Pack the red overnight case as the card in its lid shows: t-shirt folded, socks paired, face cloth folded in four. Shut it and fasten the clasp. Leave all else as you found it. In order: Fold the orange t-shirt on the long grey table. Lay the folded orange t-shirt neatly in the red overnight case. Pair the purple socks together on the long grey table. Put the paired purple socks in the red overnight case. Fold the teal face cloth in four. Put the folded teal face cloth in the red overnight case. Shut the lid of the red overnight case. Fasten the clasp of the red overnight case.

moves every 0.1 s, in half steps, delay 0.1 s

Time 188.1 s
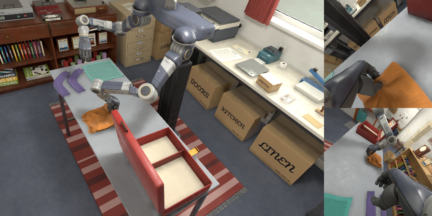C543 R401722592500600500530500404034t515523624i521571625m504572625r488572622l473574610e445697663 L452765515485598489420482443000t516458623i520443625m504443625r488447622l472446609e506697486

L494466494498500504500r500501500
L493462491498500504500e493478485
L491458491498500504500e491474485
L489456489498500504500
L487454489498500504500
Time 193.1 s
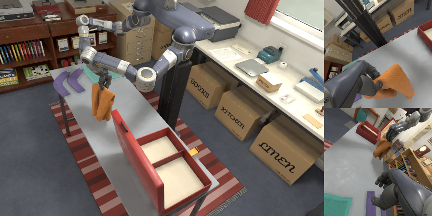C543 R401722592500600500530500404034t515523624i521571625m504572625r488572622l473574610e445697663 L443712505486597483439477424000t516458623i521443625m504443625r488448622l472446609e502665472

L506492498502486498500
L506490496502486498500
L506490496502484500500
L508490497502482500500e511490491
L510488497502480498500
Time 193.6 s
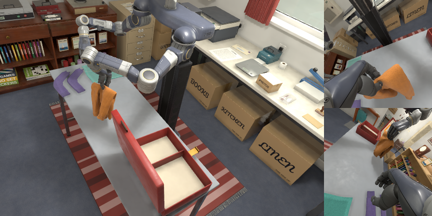C543 R401722592500600500530500404034t515523624i521571625m504572625r488572622l473574610e445697663 L444709505489598483451480415000t516458623i521443625m504443625r488448622l472446609e504664470

L508488495502480498500
L508488497502480500500
L510488497502478500500
L510488495502476498500
L510488495502476498500
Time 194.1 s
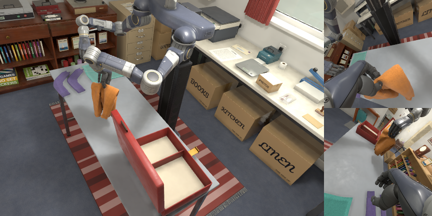C543 R401722592500600500530500404034t515523624i521571625m504572625r488572622l473574610e445697663 L446705503494598483470482406000t516458623i521443625m504443625r488448622l472446609e509665467

L511488493504474500500
L513488493504472500500e525496486
L515488491504472500500e525494486
L515488491504470500500e529498486
L515486491504470500500e533500486
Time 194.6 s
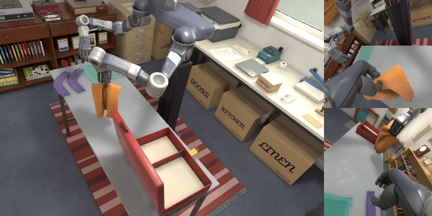C543 R402722592500600500530500404034t515523624i521571625m504572625r488572622l473574610e445697663 L449701501499599485496485401000t516458623i521443625m504443625r488448622l472446609e516665463

L515488489504468500500e531502488
L515488489504468500500e537500487
L517488489504468502500
L519488487504466500500
L519490487506464500500
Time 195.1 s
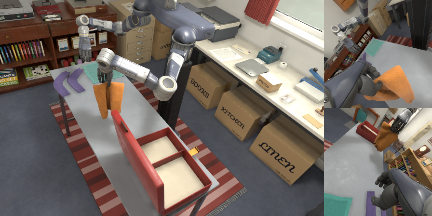C543 R402722592500600500530500404034t515523624i521571625m504572625r488572622l473574610e445697663 L453698498502599489526489404000t515458623i521443625m504443625r488448622l472446609e526666460

L517490487506464500500
L517490487504466500500
L517492487504466502500e541496493
L517492489504464502500e545496493
L519492489502464502500e542498495
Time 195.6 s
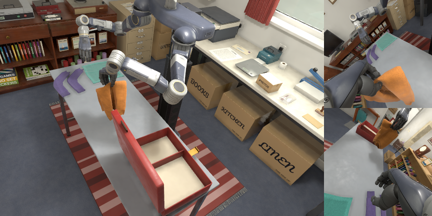C543 R402722592500600500530500404034t515523624i521571625m504572625r488572622l473574610e445697663 L457695495503600495557494418000t515458623i521443625m504443625r488448622l472446609e538668458

L519494489502464502500e540498497
L519494489502464502500
L517494489502464504500
L517494489502464504500
L517496491502466502500
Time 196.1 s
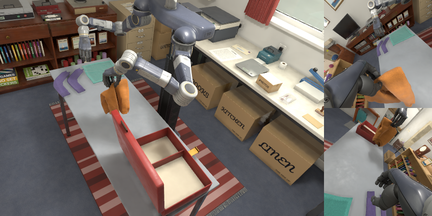C543 R402722592500600500530500404034t515523624i521571625m504572625r488572622l473574610e445697663 L461693492502600498582497443000t515458623i521443625m504443625r488448622l472446609e550669458

L517496491502466502500e534490501
L517496491502466502500
L515498489500468502500
L513498491500468502500
L513498491502468502500
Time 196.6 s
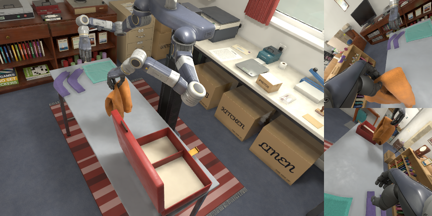C543 R402721592500600500530500404034t515523624i521571625m504572625r488572622l473574610e445697663 L465692489500600499596499471000t515458623i521443625m504443625r488448622l472446609e559668459

L513500491502470502500
L513500493500472502500e518486501
L511500493500472502500e512482501
L511500493500474502500e508484501
L510500495498474502500t502490496
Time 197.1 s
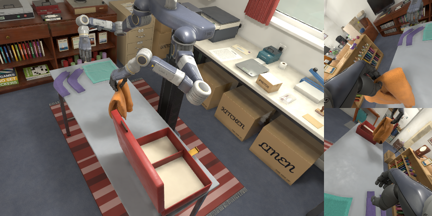C543 R402722592500600500530500404034t515523624i521571625m504572625r488572622l473574610e445697663 L467691487498600500600502498000t515458623i521443625m504443625r488448622l472446609e564666460

L510500495498476502500
L508500495500478502500
L508500495500478502500
L508500495500478500500
L506500494500480500500
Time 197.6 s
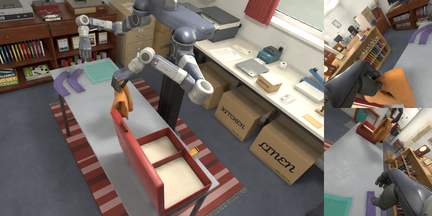C543 R402721592500600500530500404034t515523624i521571625m504572625r488572622l473574610e445697663 L469691485497600499598503520000t515458622i521443625m504443625r488448622l472446609e566664460

L506500496500482502500
L506502496500484502500
L506502496500486500500
L506500496498486500500e494482496
L506500498498486502500
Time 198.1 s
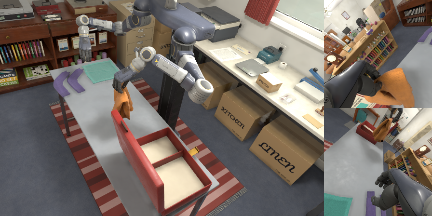C543 R402721592500600500530500404034t515523624i521571625m504572625r488572622l473574610e445697663 L470690484497600498594504535000t515458622i521443625m504443625r488448622l472446609e565663460

L504502498500486502500
L504502498500488500500
L506502498500490500500
L504500496500490502500
L504500496500490500500
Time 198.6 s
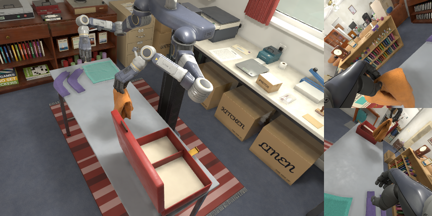C543 R402722592500600500530500404034t515523624i521571625m504572625r488572622l473574610e445697663 L471690483496600498589505546000t515458622i521443625m504443625r488448622l472446609e565662460

L504502498500490500500
L504502498500490502500
L504502500500492502500
L504502500500494500500
hold
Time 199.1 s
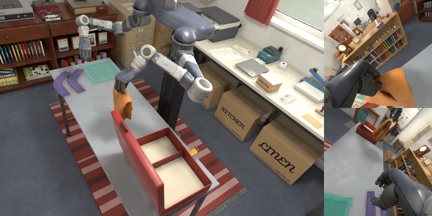C543 R402722592500600500530500404034t515523624i521571625m504572625r488572622l473574610e445697663 L472691482495600497585505553000t515458622i521443625m504443625r488448622l472446609e563661459

hold
hold
hold
L502500502
hold
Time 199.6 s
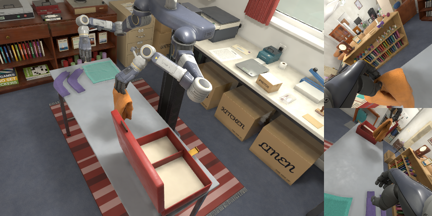C543 R402722592500600500530500404034t515523624i521571625m504572625r488572622l473574610e445697663 L472690482495600497585505553000t515458622i521444625m504443625r488448622l472446609e563661459

hold
L502502502
hold
hold
hold
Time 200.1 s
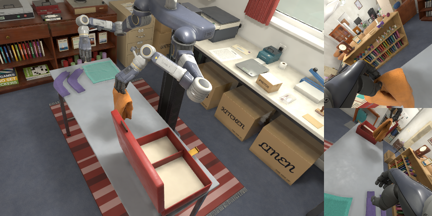C543 R402722592500600500530500404034t515523624i521571625m504572625r488572622l473574610e445697663 L472690483495600497585505553000t515458622i521444625m504443625r488448622l472446609e563661459

hold
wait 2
B499505500
B496513500
B493523500
B490532500
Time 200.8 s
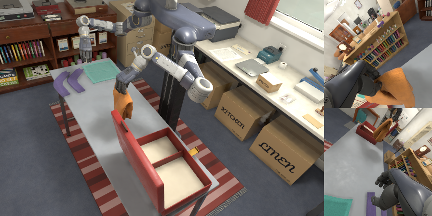C543 R405722589500600500530499404034t515523624i521571625m504572625r488572622l473574610e449697659 L475690480496600497585505553000t515458622i521444625m504443625r488448622l472446609e568661456

B487541499
L506502496 B485548499
B484554500
B483558500
B481561499
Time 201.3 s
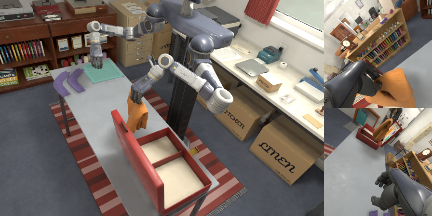C543 R428722572500600500529500404034t515523624i521571625m504572625r488572622l473574610e472697642 L498690462495600497585505553000t515458622i521444625m504443625r488448622l472446609e590661438

B480563499
B480564499
B481564500
B482561500
B483557500
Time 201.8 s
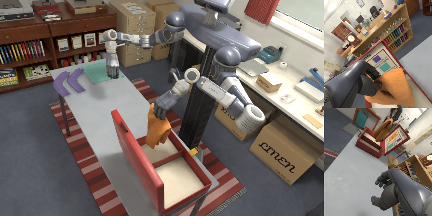C543 R457721549500600500529500404034t515523624i521571625m504572625r488572622l473574610e501697620 L527690439495600497585505552000t515458622i521444625m504443625r488448622l472446609e618661416

B484552499
B486546499
B488539499
B491531500
B493522500
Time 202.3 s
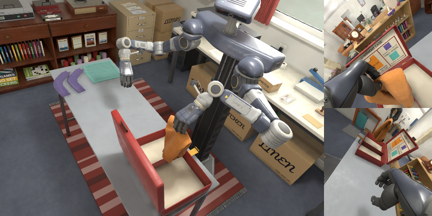C543 R477721534500600500529500404034t515523624i521571625m504572625r488572622l473574610e520697604 L547691424495600498585505552000t515458622i521444625m504443625r488448622l472446609e637661400

B496512500
hold
hold
hold
hold
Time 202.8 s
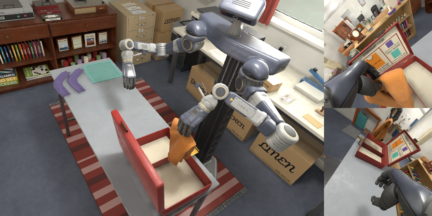C543 R479722533500600500529500404034t515523624i521571625m504572625r488572622l473574610e523697603 L548690423496600497585505552000t515458622i521444625m504443625r488448622l472446609e640661398

hold
hold
hold
hold
hold
